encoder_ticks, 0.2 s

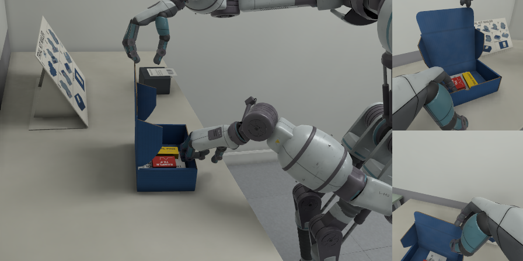R joints 89 30 -63 104 48 -77 72, 763 49 327, 2 35 -94, 100 1 2, 37, tips 22 30 153, 29 87 155, 6 87 154. L joints 21 32 -13 122 33 -67 37, 597 165 62, 4 -41 -91, -100 -1 -4, 47, tips 21 -11 153, 21 -104 154, 9 -53 92. Torso joints 510. Base. Camera 819 1204 772, -16 -85 -50, -99 13 10
3056,2389,1328,3235,2594,1167,2870,37,22,30,153,29,87,155,6,87,154,2287,2410,1898,3437,2423,1281,2469,47,21,-11,153,21,-104,154,9,-53,92,510,0,0,2048

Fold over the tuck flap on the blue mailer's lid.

3057,2362,1328,3176,2609,1207,2857,30,22,35,152,29,79,153,6,82,154,2284,2407,1899,3417,2444,1285,2468,47,21,-12,153,22,-104,154,9,-54,96,508,0,0,2048
